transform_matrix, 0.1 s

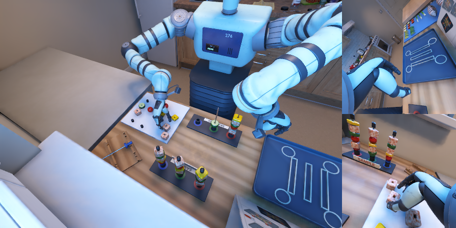R 526 -79 51, 7 42 -91, 99 -16 0, 28, tips 13 11 105, 12 67 105, 6 37 62. L 497 295 201, -4 -2 -100, 54 -84 0, 27, tips 13 -12 105, 12 -66 105, 5 -36 62. Base. Camera 857 199 634, -52 -38 -77, -51 86 -8
right matrix: 0.149 0.987 0.066 0.526 0.895 -0.163 0.415 -0.079 0.421 -0.003 -0.907 0.051; gripper: 0.028; thumb: 0.013 0.011 0.105; index: 0.012 0.067 0.105; middle: 0.006 0.037 0.062
left matrix: 0.838 0.544 -0.038 0.497 0.544 -0.839 -0.021 0.295 -0.043 -0.003 -0.999 0.201; gripper: 0.027; thumb: 0.013 -0.012 0.105; index: 0.012 -0.066 0.105; middle: 0.005 -0.036 0.062
base: 0.000 0.000 0.000

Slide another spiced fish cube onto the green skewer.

right matrix: 0.154 0.985 0.077 0.526 0.893 -0.172 0.416 -0.079 0.423 0.004 -0.906 0.036; gripper: 0.021; thumb: 0.013 0.016 0.105; index: 0.013 0.062 0.105
left matrix: 0.838 0.544 -0.038 0.497 0.544 -0.839 -0.021 0.295 -0.044 -0.003 -0.999 0.201; thumb: 0.012 -0.012 0.105; middle: 0.005 -0.037 0.062
